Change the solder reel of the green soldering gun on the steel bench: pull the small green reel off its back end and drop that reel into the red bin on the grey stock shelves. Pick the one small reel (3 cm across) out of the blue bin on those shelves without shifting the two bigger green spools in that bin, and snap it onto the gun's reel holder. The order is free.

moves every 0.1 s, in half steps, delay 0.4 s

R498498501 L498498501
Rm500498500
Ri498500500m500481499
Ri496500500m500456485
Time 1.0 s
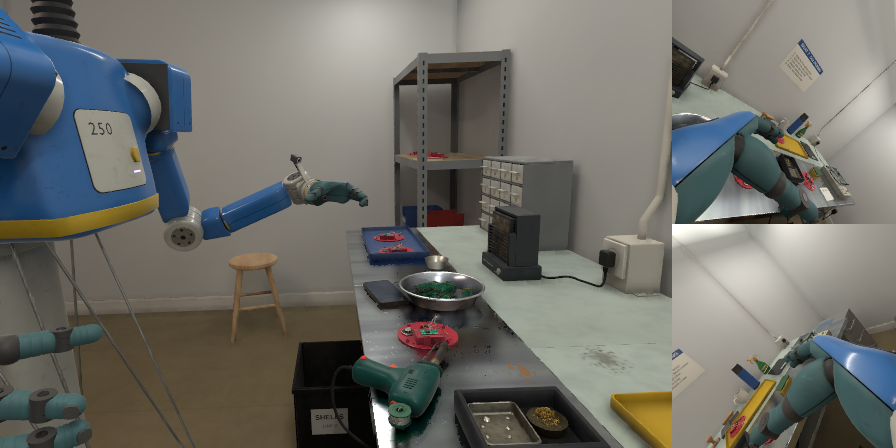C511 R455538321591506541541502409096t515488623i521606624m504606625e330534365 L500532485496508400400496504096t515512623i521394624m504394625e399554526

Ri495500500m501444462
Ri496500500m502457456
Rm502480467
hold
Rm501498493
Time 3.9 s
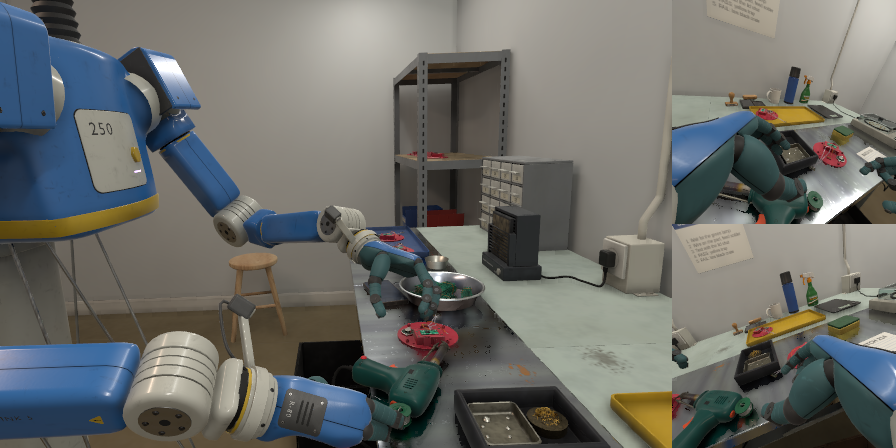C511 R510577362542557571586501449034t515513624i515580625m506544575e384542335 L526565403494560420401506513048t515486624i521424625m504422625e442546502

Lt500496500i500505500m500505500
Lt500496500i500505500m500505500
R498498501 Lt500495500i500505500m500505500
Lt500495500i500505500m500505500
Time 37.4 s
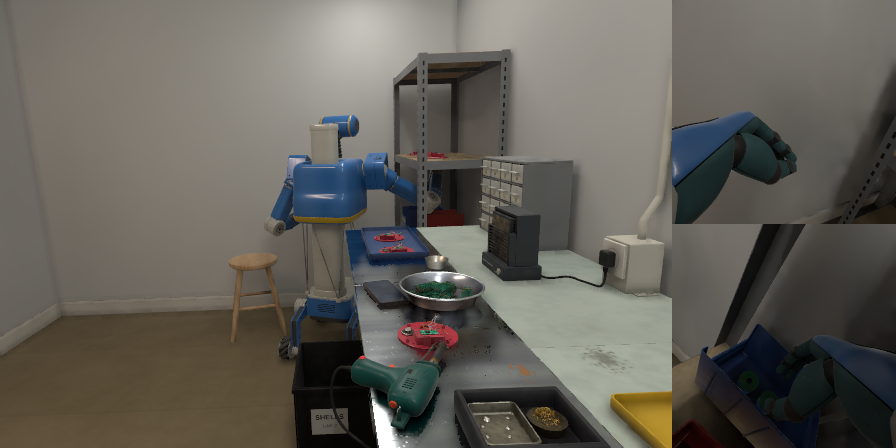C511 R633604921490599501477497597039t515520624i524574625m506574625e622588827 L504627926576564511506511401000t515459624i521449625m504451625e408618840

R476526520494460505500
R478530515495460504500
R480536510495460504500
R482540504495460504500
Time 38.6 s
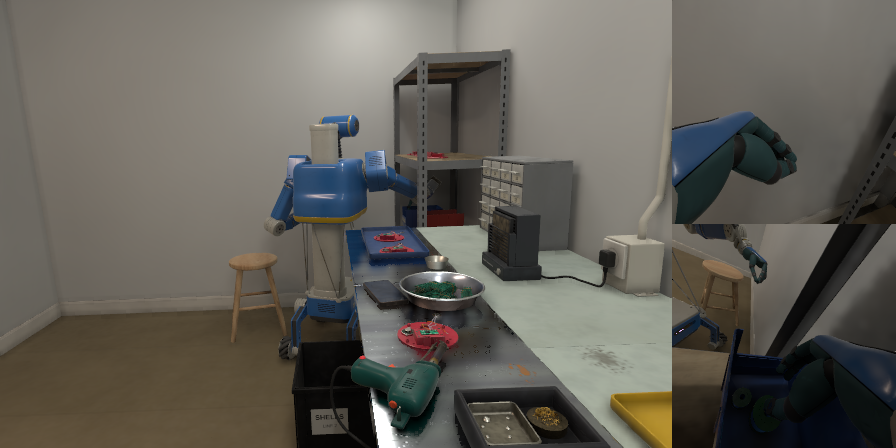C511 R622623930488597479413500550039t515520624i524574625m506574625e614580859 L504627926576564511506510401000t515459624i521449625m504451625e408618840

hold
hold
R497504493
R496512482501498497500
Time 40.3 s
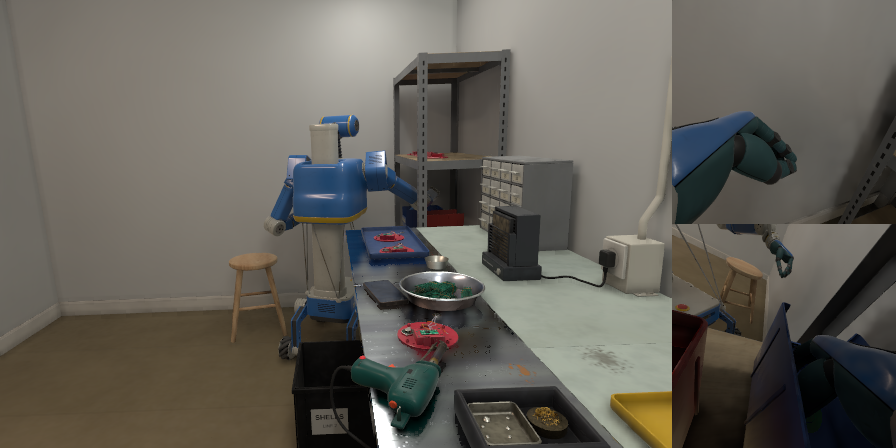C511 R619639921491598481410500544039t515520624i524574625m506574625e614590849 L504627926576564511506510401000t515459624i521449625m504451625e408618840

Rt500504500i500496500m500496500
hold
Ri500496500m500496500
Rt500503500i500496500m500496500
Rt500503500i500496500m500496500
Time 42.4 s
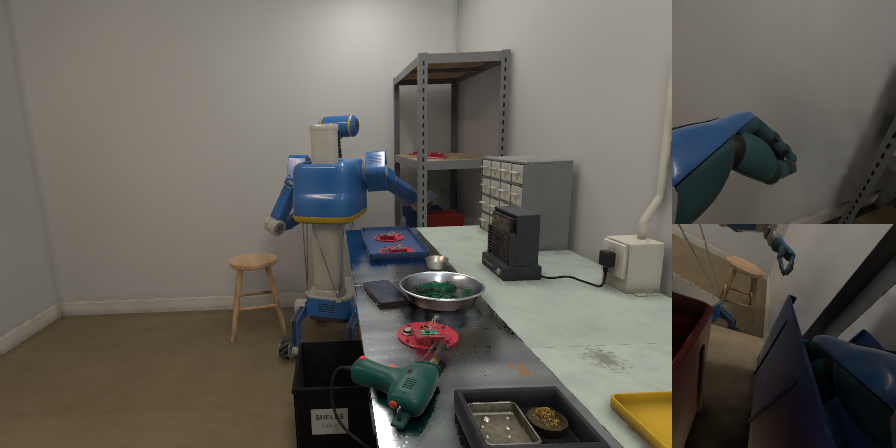C511 R619640921491598481410500544022t515529624i525565625m506566625e613590849 L504627926576564511506510401000t515459624i521449625m504451625e408618840

R500430504500508500500
R503418512502520499500
R505410515504532498500
R505416515503540496500
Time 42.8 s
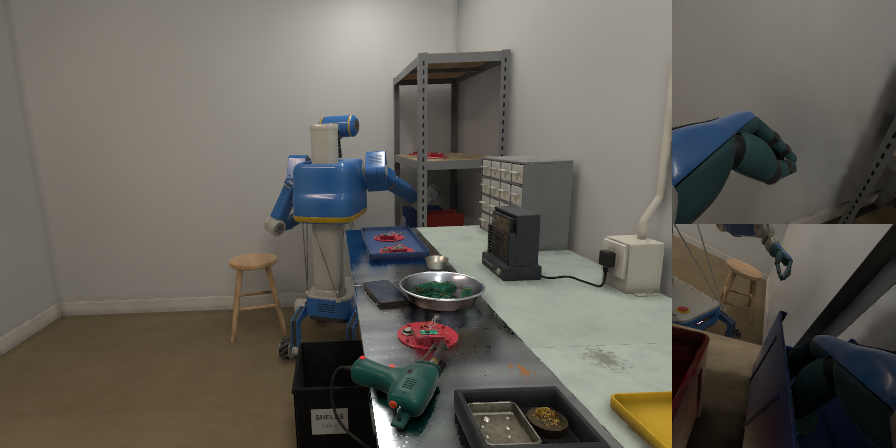C511 R619632921491598481410500544022t515529624i525565625m506566625e615589849 L504627926576564511506510401000t515459624i521449625m504451625e408618840

R501430511505542496500
R495446504505542497500t507541479
R493460499507540497500
R488472494507540497500
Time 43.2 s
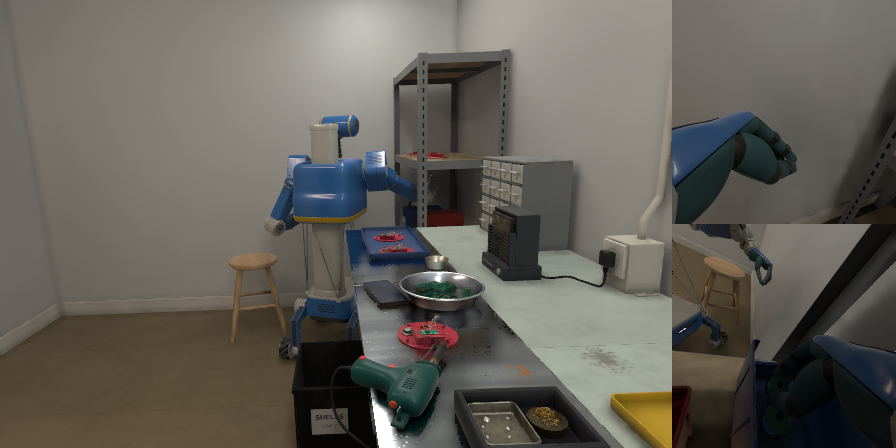C511 R620615924489598485421501561022t515529624i525565625m506566625e618586846 L504627926576564511506510401000t515459624i521449625m504451625e408618840

R485478492507540497500
R484484490507540497500
R483488488506540495500
R482492486506540495500
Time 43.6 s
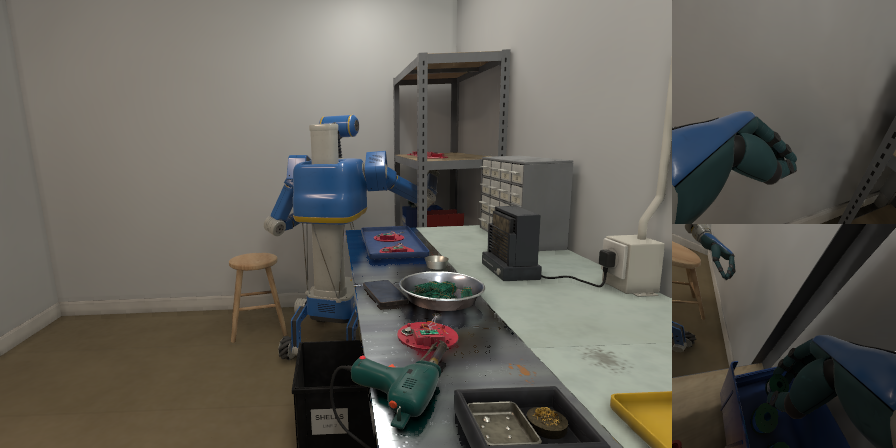C511 R619607925489599492441500581022t516529624i525565625m506566625e620588839 L504627926576564511506510401000t515459624i521449625m504451625e408618840

R481494487506540495500
R482494486509540496500
R480492485509540496500
R480494485507540497500
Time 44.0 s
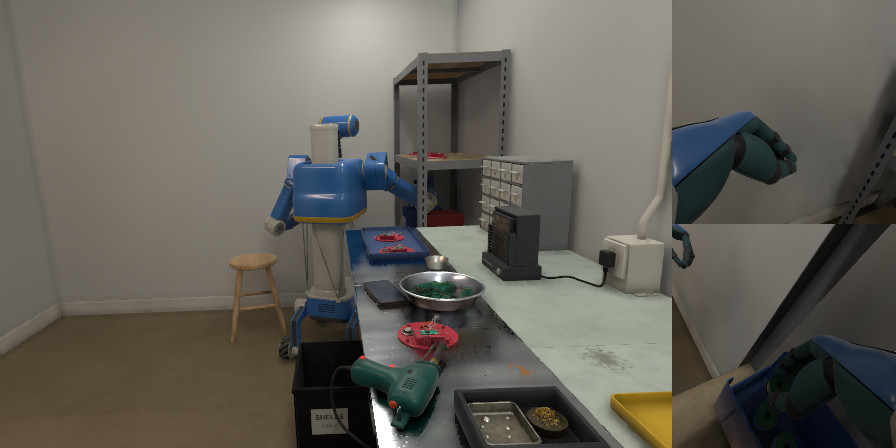C511 R616605923491600500465497594022t516529624i525565625m506566625e619592829 L504627926576564511506510401000t515459624i521449625m504451625e408618840

R481494487506540495500
R479496488509540496500
R474496488509540496500t507541479i495476490
R469498486512540497500
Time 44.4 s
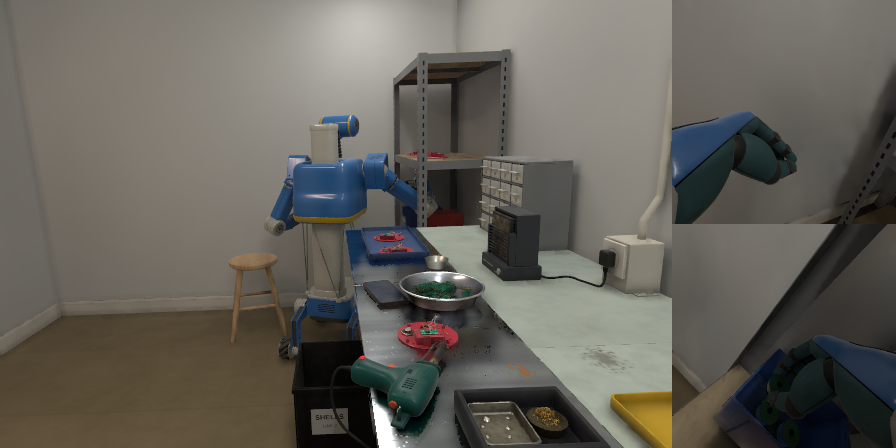C511 R613605921495600507492493599022t516529624i525565625m506566625e617597822 L504627926576564511506511401000t515459624i521449625m504451625e408618840

R465500488514538498500
R459506489515538499500
R455508490518536500500
R447512492523534502500
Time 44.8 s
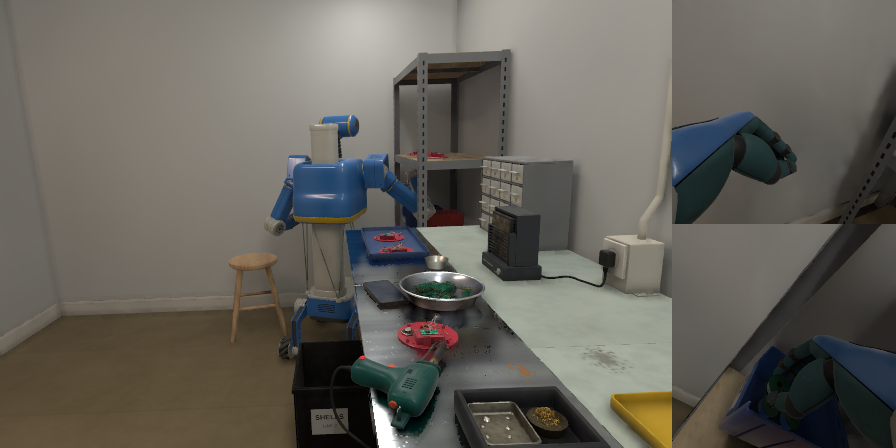C511 R608604919501599514520486597022t517529624i524565625m506565625e613602818 L504627926576564511506510401000t515459624i521449625m504451625e408618840

R439516494528530502500
R430520498533524504500
R424524499536520505500
R422530500538518504500
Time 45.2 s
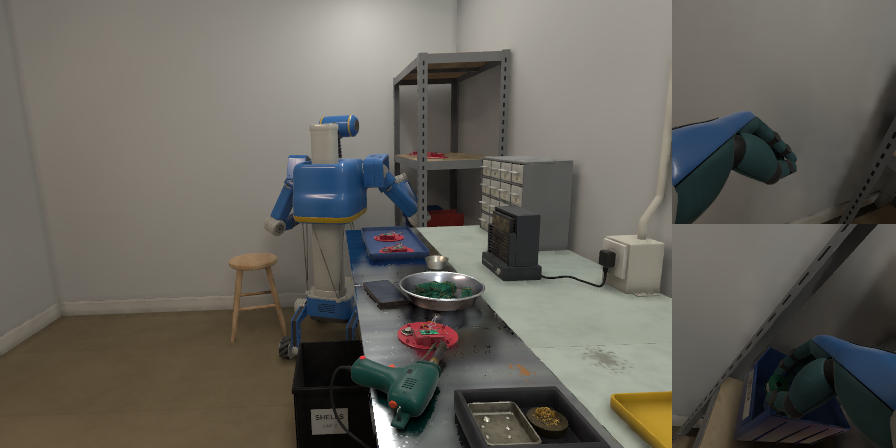C511 R600606918505596526543474587022t518528624i524565625m506565625e604610815 L504627926576564511506510401000t515459624i521449625m504451625e408618840

R420530499538516504500
R420530501538516504500t503542479
R423528502536516505500
R436524500531514505500
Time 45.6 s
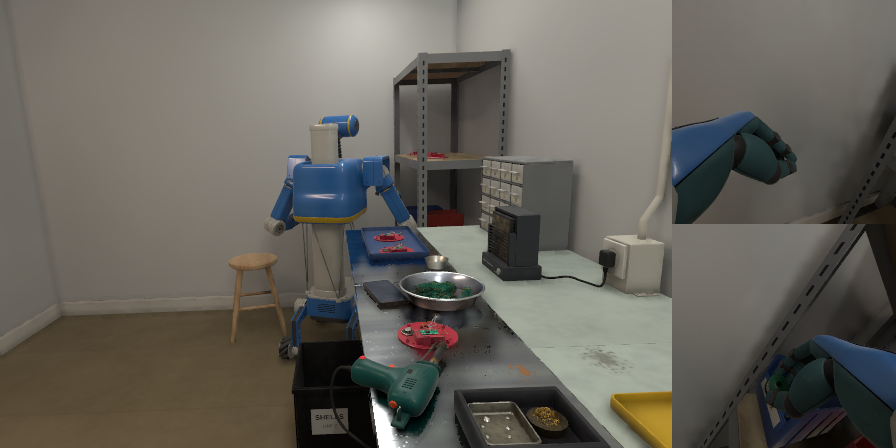C511 R586611919508588547556458571022t518528624i524565625m506565625e586621808 L504627926576564511506510401000t515459624i521449625m504451625e408618841

R451516499523510502500e440502471
R475508499513504500500e480498485
R493502499e500498496
Re502500499
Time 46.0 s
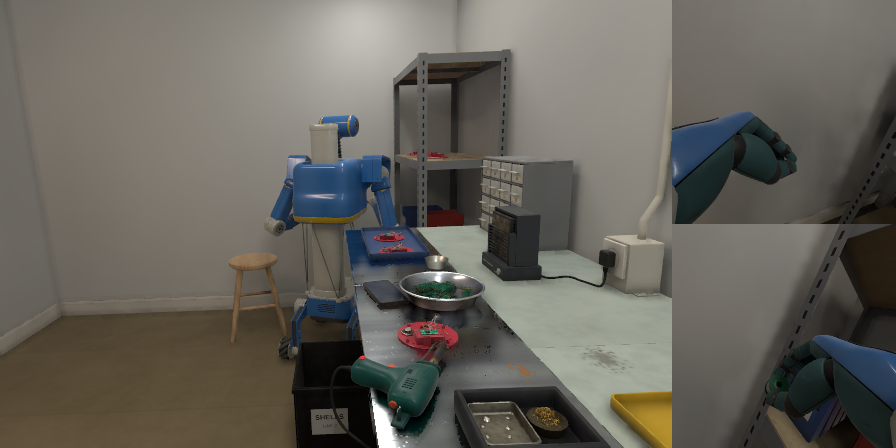C511 R571617920511575565565445552022t517529624i524565625m506565625e563626799 L503627926576564511506510401000t515459624i521449625m504451625e408618841

hold
hold
hold
hold
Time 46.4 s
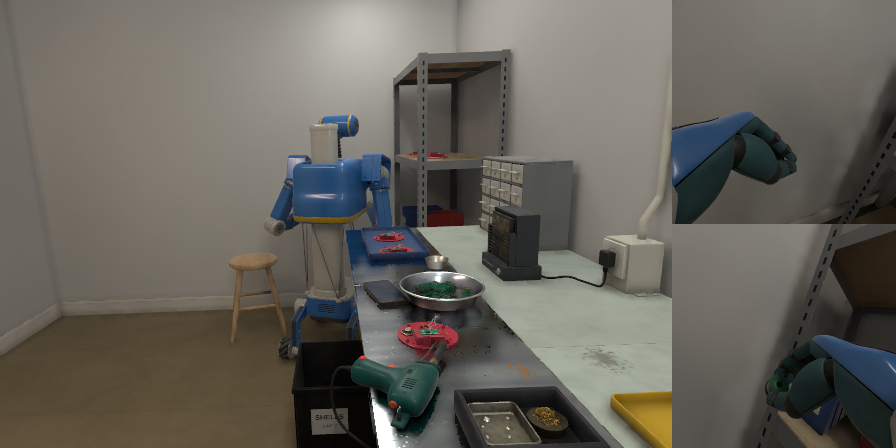C511 R567618920512571570566442548022t517529624i524565625m506565625e560626797 L503627926576564511506510401000t515459624i521449625m504451625e408618840

hold
R502498499
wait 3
R501494497 L499496498
R501488497e502490499 L499488498e500490500
R499476498e500478500 L500476500e500478500
R499466498e500466500 L502464499e502466499
R499456498e500460500 L502456499e500460500
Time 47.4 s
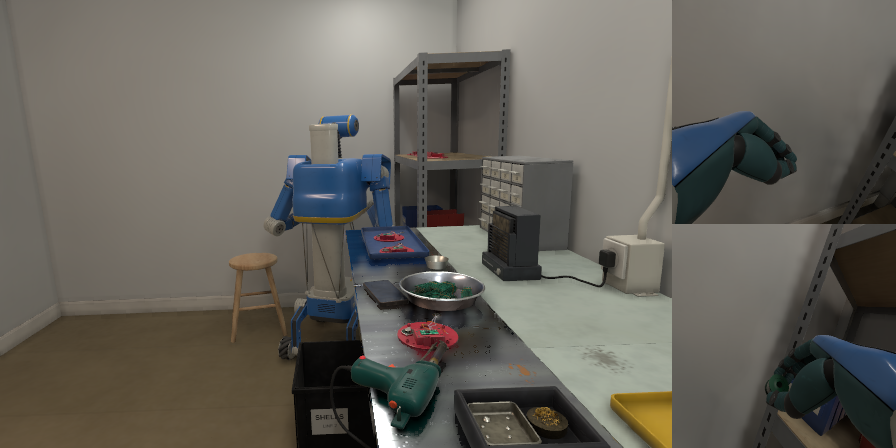C511 R568618920512571569566442548022t517529624i524565625m506565625e560626797 L503627926576564511506510401000t515459624i521449625m504451625e408618840

R500446500e500456504 L501446497e501456502
R500442500e500456504 L499444498e499454503
R502446499e500456504 L499446498e501456502
R501450497e501456502 L499450498e501456502
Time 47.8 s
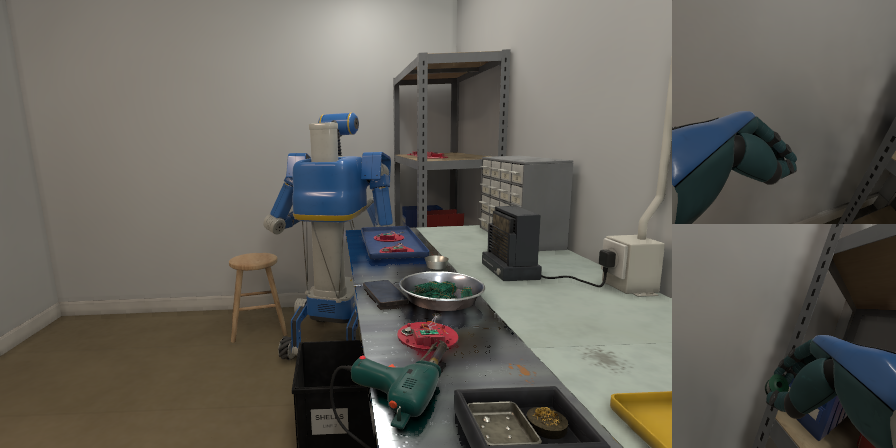C511 R568613920512571569566442548022t517529624i524565625m506565625e561620797 L503622926576564511506510401000t515459624i521449625m504451625e408612841

R499454498t503541479e500456500 L502454499e500456500
R499454498e500454500 L500454500e500454500
R499452498e500454500 L499454498e500454500
R501454497e500454500 L499454498e499454498
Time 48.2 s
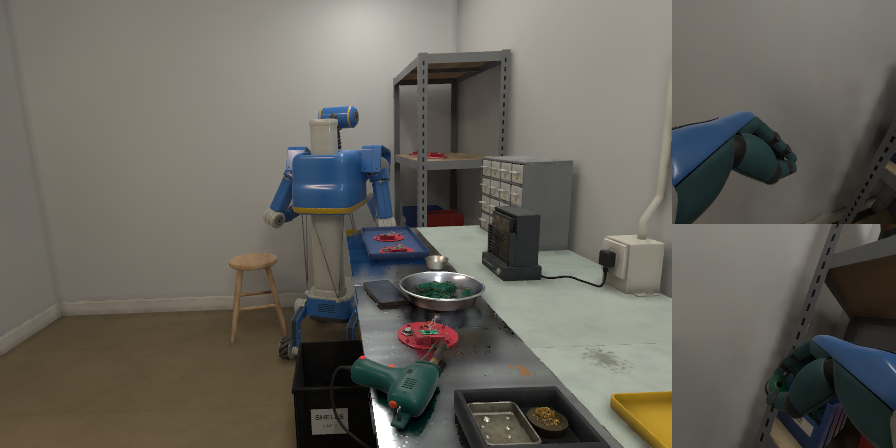C511 R568603920512571569566442548022t517529624i524565625m506565625e561612797 L503611926576564511506510401000t515459624i521449625m504451625e408603841

R501452497e500456500 L501452497e500456500
R502454499e500456500 L501454497e500456500
R500452500e498456501 L502452499e500456500
R499452498t505536484i496479492m500482491e498456501 L500454500e500454500
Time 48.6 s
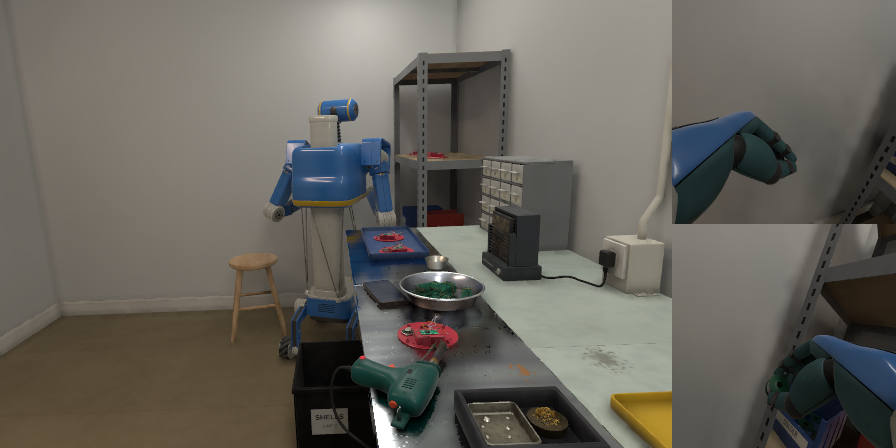C511 R568594920512571569566442548022t515529624i524565625m506566625e561602797 L503602926576564511506510401000t515459624i521449625m504451625e408594841

R499456498t504529488i497482493m500485493e500456500 L499456498e500456500
R499456498e502456499 L499456498e499456498
R501454497t504530488e500456500 L499454498e500456500
R501454497e500456500 L500452500e502456499
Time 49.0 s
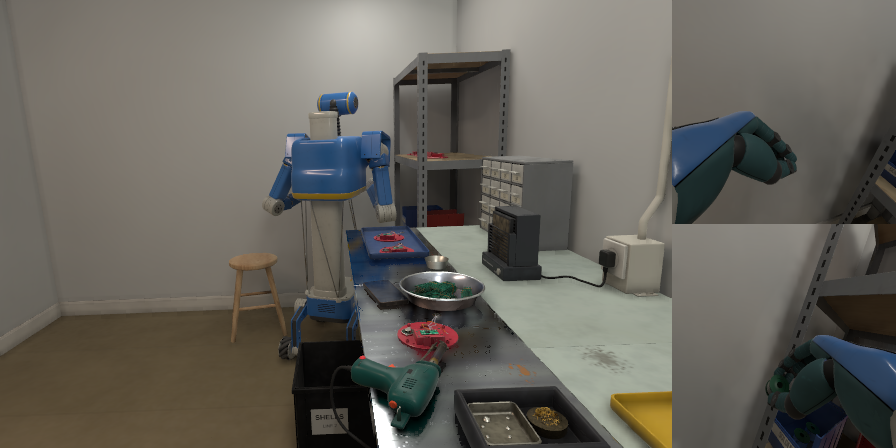C511 R568585920512571569566442548022t514529624i524565625m506566625e561594797 L504593926576564511506510401000t515459624i521449625m504451625e408585841

R501456497e500456500 L501456497e502456499
R500454500e500456500 L501454497e500456500
R500452500e498456501 L501454497e500454500
R499458498e499454498 L500458500e499454498
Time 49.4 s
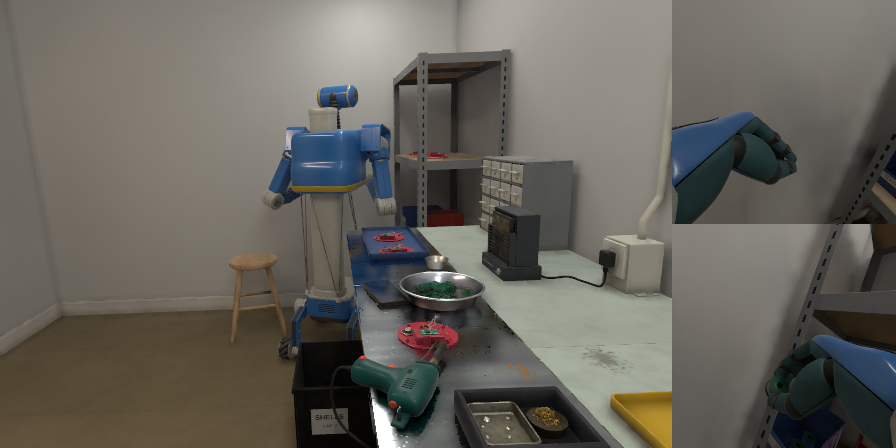C511 R568577920512571569566442548023t515528624i524565625m506565625e561587797 L503586926576564511506510401000t515459624i521449625m504451625e408579841

R499468498e499456494 L500466500e500456496
R499480498e500470496 L499478498e500470496
R501490497e499488498
hold
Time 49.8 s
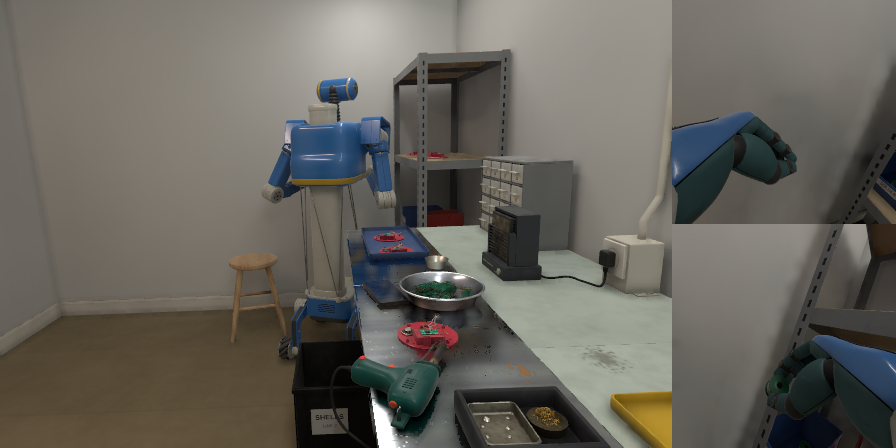C511 R568568920512571569566442548023t514528624i524565625m506565625e561576797 L504576926576564511506510401000t515459624i521449625m504451625e408568841

hold
hold
hold
B498500498
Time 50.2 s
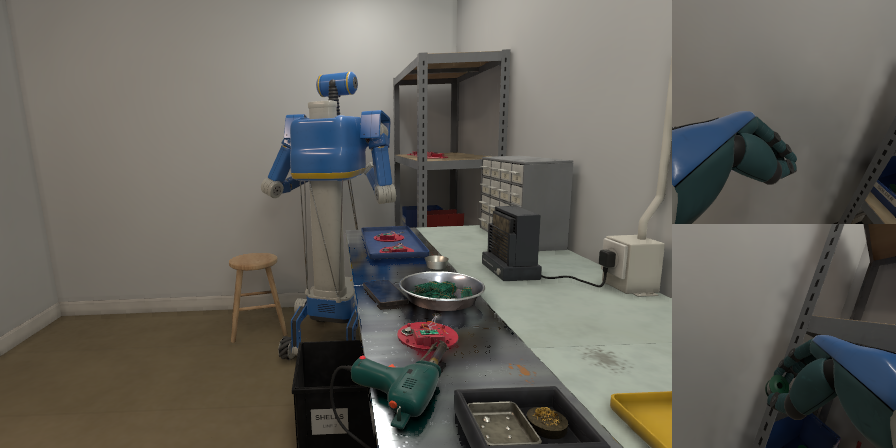C511 R568565920512571569566442548023t514528624i524565625m506565625e561572796 L503573926576564511506510401000t515459624i521449625m504451625e408564840

Rt505531488i497483494 B491502490
R499496498 B478505477
B465508463
B454511450
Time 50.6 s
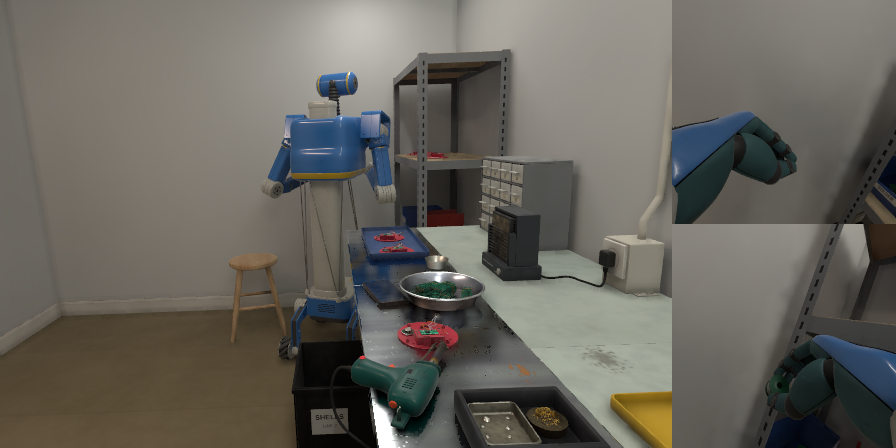C511 R568565920512571569566442548023t514528624i524565625m506565625e560572796 L504573926576564511505510401000t515459624i521449625m504451625e408564840

B445513440
B440515436
B438515434
B441515436
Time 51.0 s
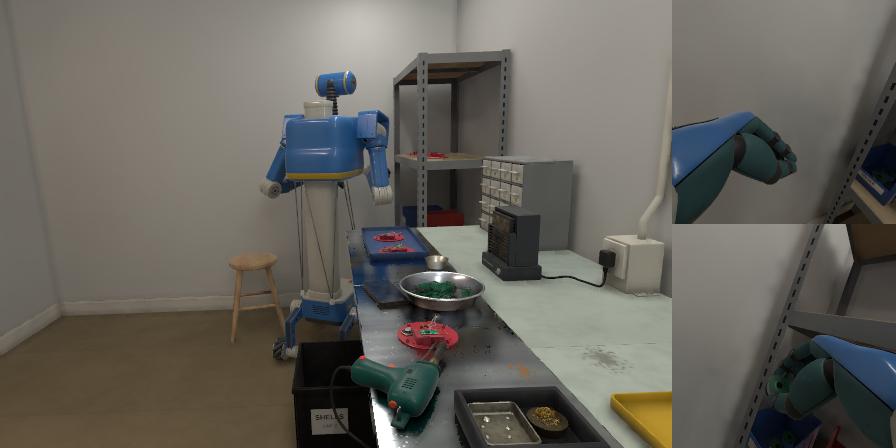C511 R571565901519571568571442541023t515528624i524565625m506565625e550572778 L507573913576564503495510401000t515459624i521449625m504451625e404564837

B448513442
B456511451
B466508463
B480504478
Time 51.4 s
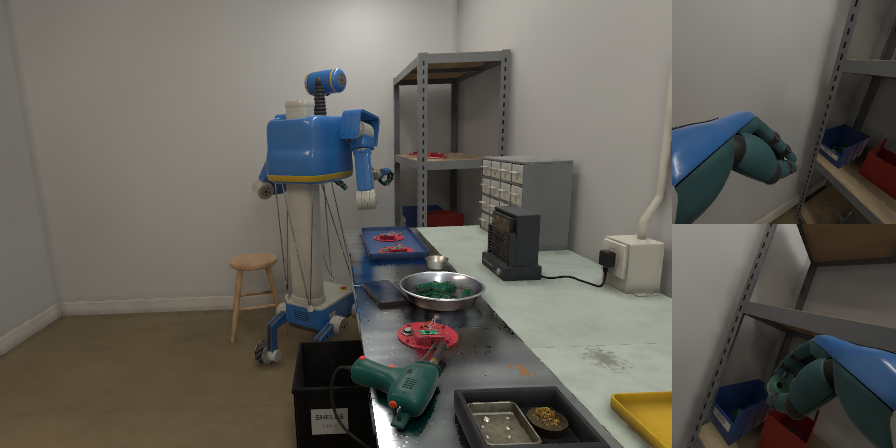C511 R570564867530571564576442528023t515528624i524565625m506565625e533572754 L510573889576564490479511403000t515459624i521449625m504451625e396564834

B490501489
B490499488
B478498476
B464498460
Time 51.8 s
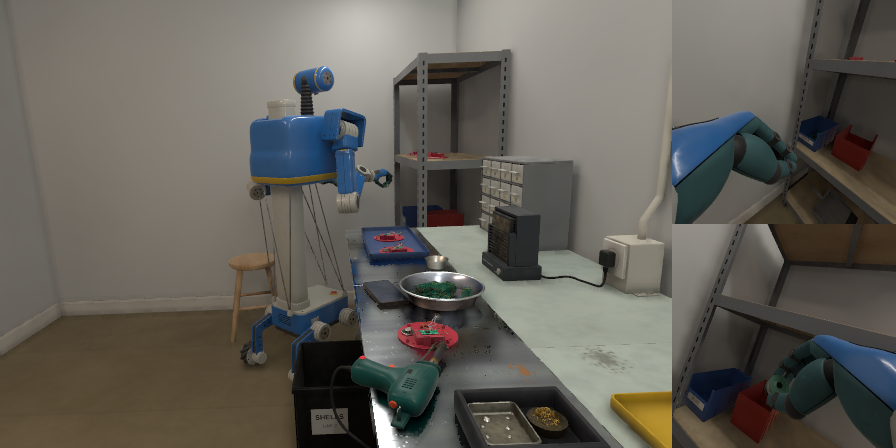C511 R565564841539571559579442518023t515528624i524565625m506565625e510572731 L508572871574564480466511407000t515459624i521449625m504451625e388564831

B452497447
B443497438
B438498434
B440498435
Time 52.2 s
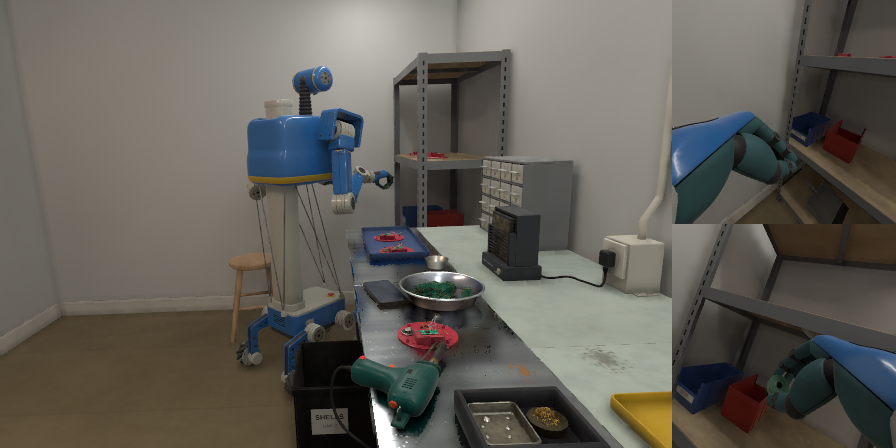C511 R565565828542572556581442512023t515528624i524565625m506565625e501572720 L511574862572564474459510409000t515459624i521449625m504451625e386564830

B444498439
Rt506531488m500486494 B453498448
B464499460
B478499475
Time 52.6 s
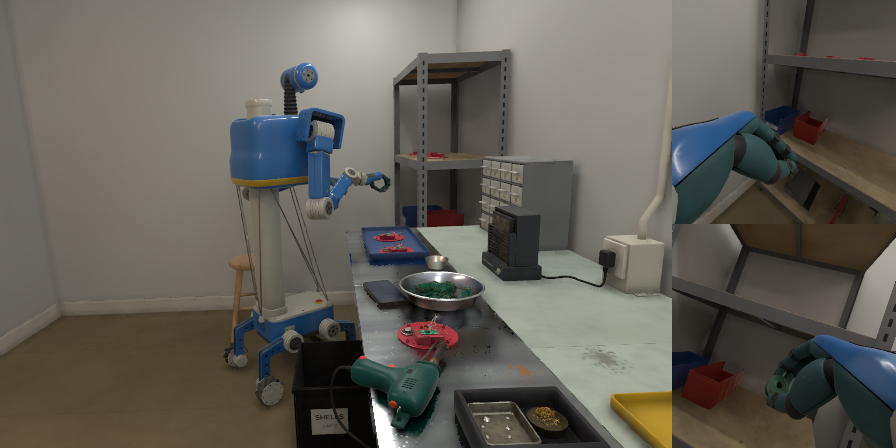C511 R555564786552571547581442497023t515528624i524565625m506565625e472572695 L508573831566564462443511419000t515459624i521449625m504451625e380564823

Rt504534486i496481493m500485494 B491499490
Rt503536484i496480492m499484493 B493499499
Rt503537484i497479492 B485499501
Rt503538483m499483493 B472499500
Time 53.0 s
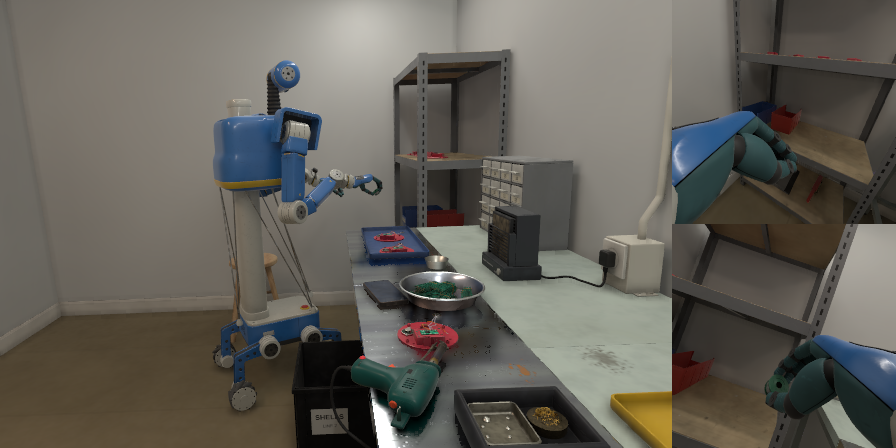C511 R544564762558571541580442487023t518527624i524565625m506565625e451572681 L503572812561564454433511426000t515459624i521449625m504451625e376564821

Rm499483492 B462499499
Rt503539482i497478491m499482492 B453499498
Rt503540481 B445499498
Rt504541481i496477491 B439498498
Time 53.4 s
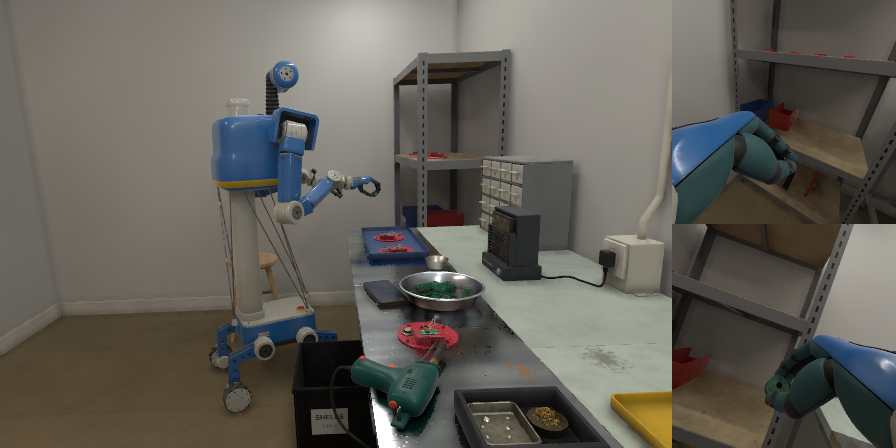C511 R540565760558571540581442487023t518527624i524565625m506565625e445572678 L499574810561564453433510427000t515459624i521449625m504451625e370564818

Rt504541480i496477490m500481491 B435498498
Rt504542479 B432498497
Ri496476490m500480490 B431498497
B433498498
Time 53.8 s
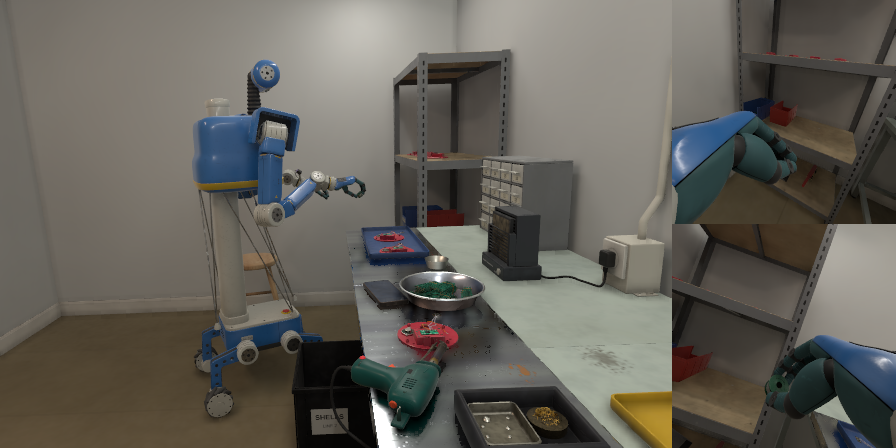C511 R519565749558571540580442486022t517528624i524565625m505565625e425572668 L478573799561564453432510427000t515459624i521449625m504451625e350564808

B436499498
B440499498
B446499498
B454498498
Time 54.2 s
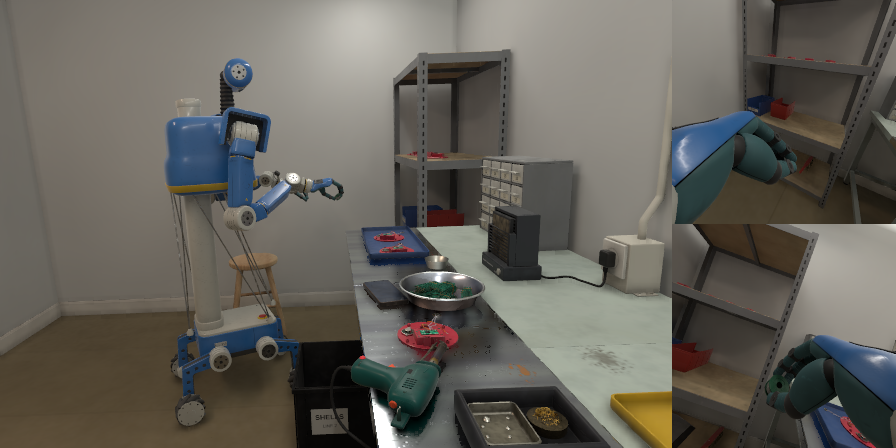C511 R492564735559571539580442485022t516528624i525564625m506565625e398572655 L452573786560564453432511427000t515459624i521449625m504451625e325564796

Rt506543478 B462499499
B473499499
B484500499
B493499500
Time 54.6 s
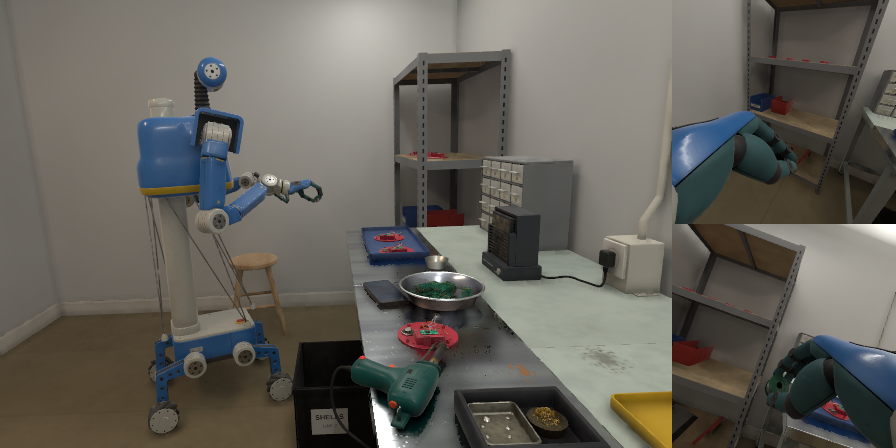C511 R471564724559571539580442485022t515528624i525564625m506565625e376572645 L431573775560564452432511428000t515459624i521449625m504451625e304564786

B497495499
B497488496
B495480493
B492472491
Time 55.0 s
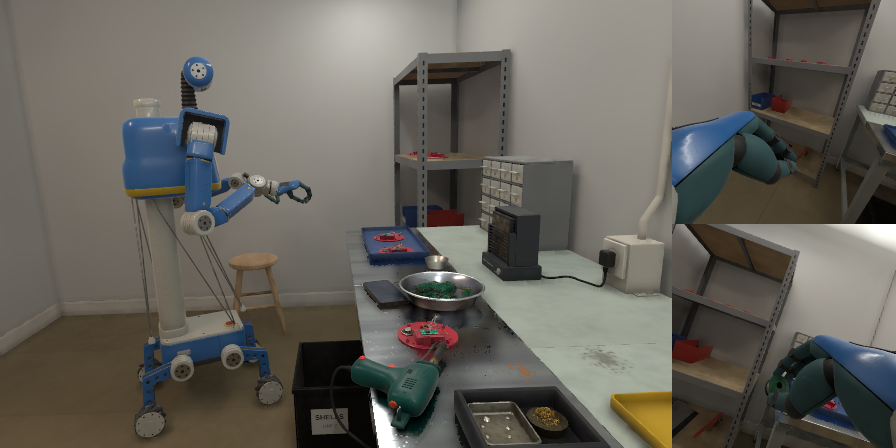C511 R463564721559571539580442485022t515528624i525564625m506565625e369572642 L424573771560564452431511428000t515459624i521449625m504451625e297564782

B489465488
B486458486
B484452484
B482446482
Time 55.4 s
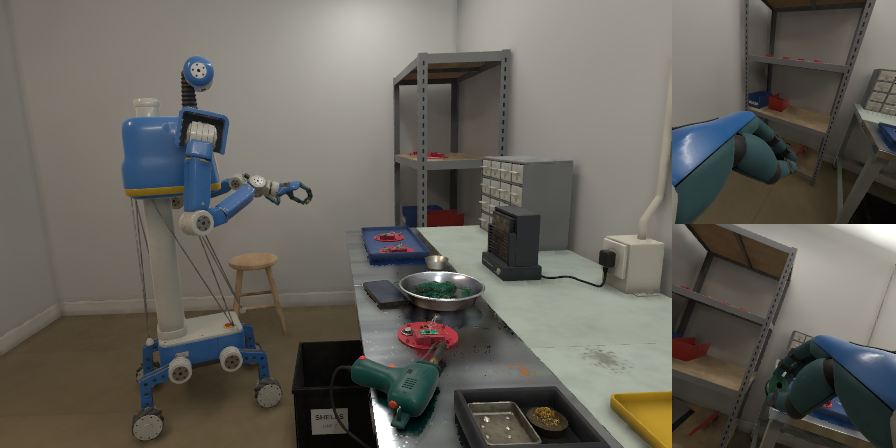C511 R465564714559571538580442484022t515528624i525564625m506565625e369572637 L426573765559564451430510429000t515459624i521449625m504451625e299564778

B481442480
B480438479
B479436478
B477433477
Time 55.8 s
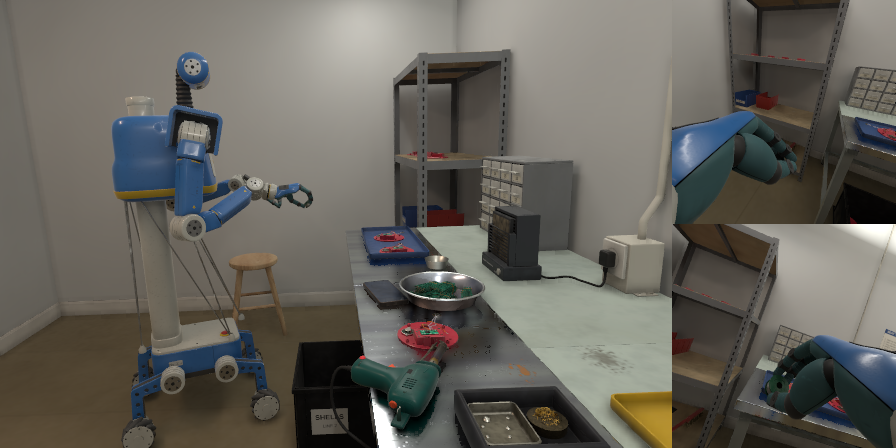C511 R467564688561571535579442480022t515528624i525564625m506565625e368572617 L430573741557564449427510432000t515459624i521449625m504451625e303564761

Rt507543478i495476489 B477432477
B478433477
B478433477
B478435478
